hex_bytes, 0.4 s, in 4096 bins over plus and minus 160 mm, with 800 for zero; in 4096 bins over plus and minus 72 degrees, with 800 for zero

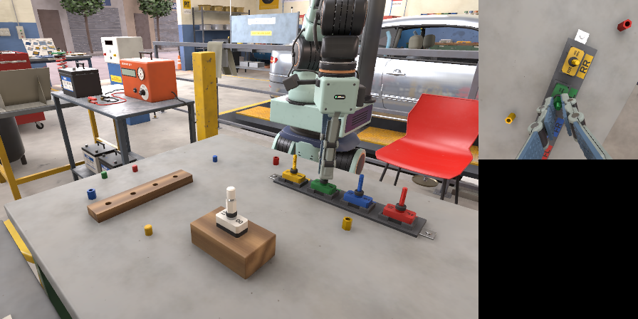R 175 256 554, 0 100 0, 10 0 99, 13. Base. Camera 1201, 0 39 92, 100 1 0

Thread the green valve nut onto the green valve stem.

8037F98027FE805D77FFF800800800
